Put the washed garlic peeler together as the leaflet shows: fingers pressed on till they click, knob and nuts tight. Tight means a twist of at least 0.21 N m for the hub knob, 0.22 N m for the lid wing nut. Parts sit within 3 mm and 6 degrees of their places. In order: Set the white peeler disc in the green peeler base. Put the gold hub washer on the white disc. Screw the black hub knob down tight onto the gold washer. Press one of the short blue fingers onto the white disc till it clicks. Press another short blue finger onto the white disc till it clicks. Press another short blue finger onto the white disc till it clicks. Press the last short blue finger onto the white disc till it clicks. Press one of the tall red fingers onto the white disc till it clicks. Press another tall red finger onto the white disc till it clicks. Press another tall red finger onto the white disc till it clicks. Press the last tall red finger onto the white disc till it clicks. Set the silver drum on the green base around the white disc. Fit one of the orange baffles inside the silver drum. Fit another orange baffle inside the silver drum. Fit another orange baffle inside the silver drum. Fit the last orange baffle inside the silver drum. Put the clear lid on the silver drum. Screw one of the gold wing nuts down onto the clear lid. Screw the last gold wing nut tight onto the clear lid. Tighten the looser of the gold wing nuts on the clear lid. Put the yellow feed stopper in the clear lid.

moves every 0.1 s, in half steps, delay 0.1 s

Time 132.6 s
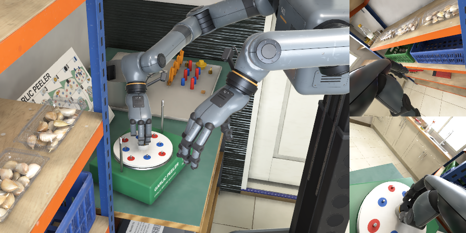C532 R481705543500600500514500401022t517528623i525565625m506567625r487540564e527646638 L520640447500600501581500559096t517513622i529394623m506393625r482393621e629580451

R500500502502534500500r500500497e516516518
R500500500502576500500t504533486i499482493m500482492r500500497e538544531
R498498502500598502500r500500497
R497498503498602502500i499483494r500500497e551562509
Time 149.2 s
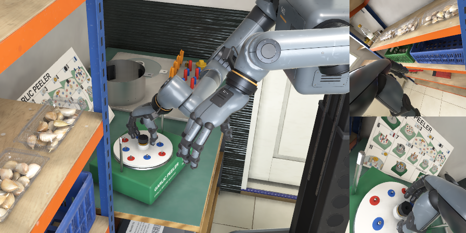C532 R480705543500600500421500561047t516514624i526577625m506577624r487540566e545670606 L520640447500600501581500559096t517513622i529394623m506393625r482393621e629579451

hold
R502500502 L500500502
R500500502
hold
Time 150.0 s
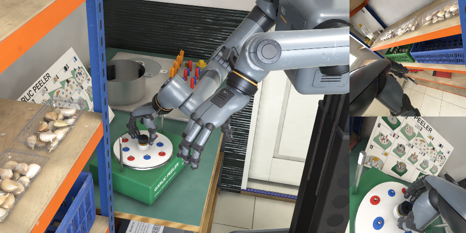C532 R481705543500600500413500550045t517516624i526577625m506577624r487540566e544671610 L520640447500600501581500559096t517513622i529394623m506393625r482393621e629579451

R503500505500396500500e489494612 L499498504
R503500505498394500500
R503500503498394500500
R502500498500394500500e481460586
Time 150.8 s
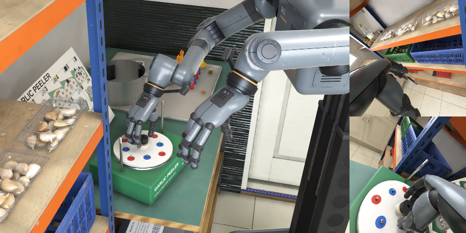C532 R481705544500600501452501412045t516516624i526577625m506577624r487540566e534655644 L520640447500600501581500559096t517513622i529394623m506393625r482393621e629579451

R497498503498404500500
R498496500498404500500
R500496498498430498500
R501496496498468498500
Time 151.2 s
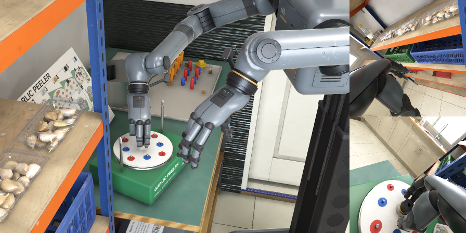C532 R481705544499600501511501401045t516516624i526577625m506577624r487540566e527646640 L520640447500600501581500559096t517513622i529394623m506393625r482393621e629579451

hold
hold
R500498502i500499500
Rt500505500i499494500m500495500
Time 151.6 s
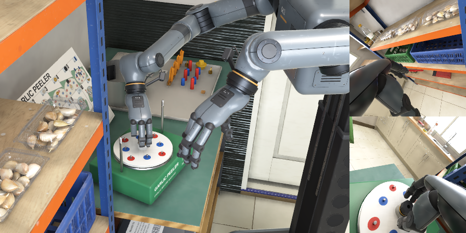C532 R481705544500600500518500402045t516516624i526577625m506577624r487540566e526645638 L521640447500600501581500559096t517513622i529394623m506393625r482393621e629579451

hold
Rt500505500i499494500m500495500
Rt500504500i499494500m500495500
Rt500504500i499494500m500496500
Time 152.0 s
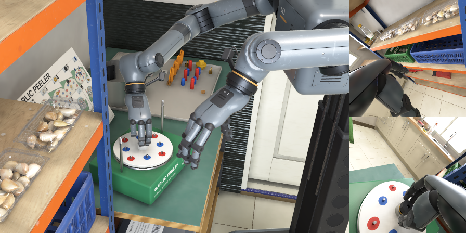C532 R481705544500600500518500402032t517522624i526570625m506571624r487540566e526645638 L520640447500600501581500559096t517513622i529394623m506393625r482393621e629579451

Rt500504500i500498500m500495500
Rt500505500m500495500
Rt500505500m500501500
Rt500501499i500497499m500499499
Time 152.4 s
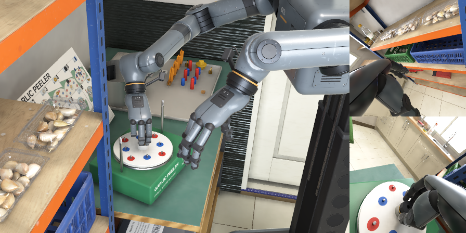C532 R481705544500600500518500402026t517526624i525569625m506568625r487540566e526645637 L520640447500600501581500559096t517513622i529394623m506393625r482393621e629579451

Rt501514496i499490497m500492497r500501499
Rt503525491i499483495m500485495r500500497
Rt503525491
R502500502500526500500t504528490i499483495m500486495r500500497
R502500502500564500500t503523493i499486496m500489496r500500497e533538536
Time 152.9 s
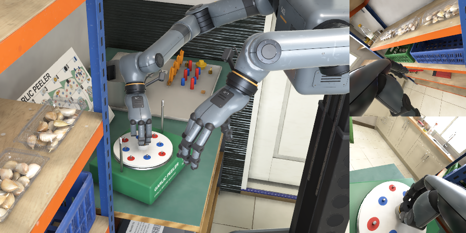C532 R481705543500600501516501401022t516528623i525567625m506566624r487540564e526645637 L520640447500600501581500559096t517513622i529394623m506393625r482393621e629579451

R500500502500590500500t505526491i499485496m500487495r500500497
R498500502500598502500t509530489i499484495m500484494r500500497e549558521
R493500503500600502500t509532487i499484495m500481492r500500497 L498500502
R489500506500606502500i499487495m500479491r500501497
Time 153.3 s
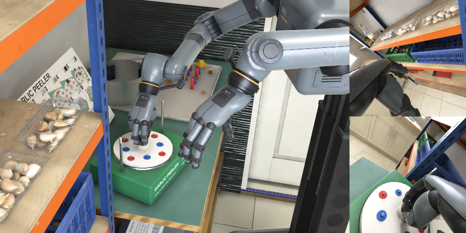C532 R483705543501600500445501416020t511529623i525561624m506570625r487540559e536658643 L521640447499600501581500559096t517513622i529394623m506393625r482393621e629579451

R486500507502610502500t512532487i499490496
R485498513502612502500t513534486i499490496m500474489r500501499 L495500505
R484498517502614502500t507530487m500473489r500501499
R485498521504614501500t500524488i499491497m500476491r500502499e514526409 L496498507
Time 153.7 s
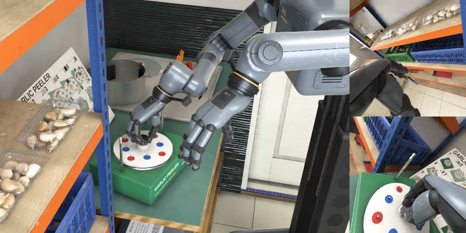C532 R483705540501600499404501471006t522539621i524553621m506570625r487541557e542668634 L521640446500600501581500559096t517513622i529394623m506393625r482393621e629579451

R488500528504614501500e500508408
R497502530504614499500t498516492i499490496m500478491e501500402
R506502530504600499500t497516492i499488495m500478491e506496409 L505492513
R514500521504556499500i499487495
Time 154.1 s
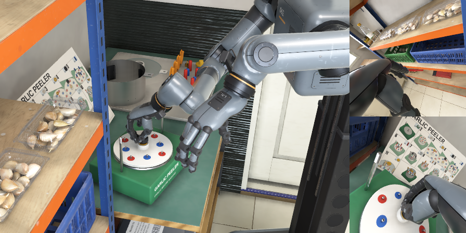C532 R479705541499600498417501556000t526546618i524556623m506564625r486543556e543670608 L519641446500600501581499559096t517513622i529394623m506393625r482393621e628579451

R516502520504520499500t496518491i499486494m500480491
Ri499485494 L508494508
R518502518t496519491
Rt498515492i499485494m500481491
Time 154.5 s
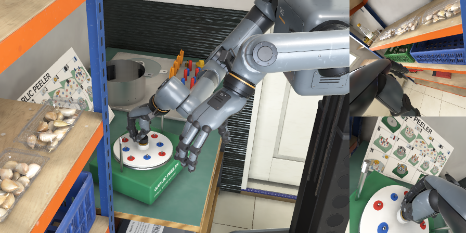C532 R478704542498600499422500562000t526548618i524557624m506562625r486543556e544670605 L519641446500600501581499559096t517513622i529394623m506393625r482393621e628579451

Rt496502499i500495497m500491495r500499503
Rt493481505i501511500m500506499r500497506 L511494505
Rt491469506i501515501m500514500r500499506
R518502510t487464506i501515501m500515500r500498507 L511494505
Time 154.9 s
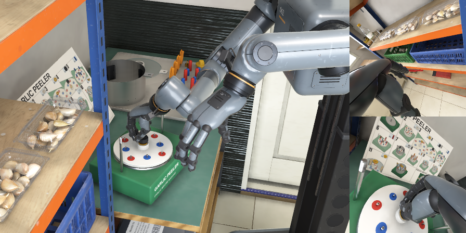C532 R479704542499600499423499563001t530547618i525563624m506566624r487541561e544670606 L519641447500600501581500559096t517513622i529394623m506393625r482393621e628579451

Rt482460504i501511500m500510500r500499505
Rt479457503m500503500
Rt477455502
Rt478463498m500499500 L510496500
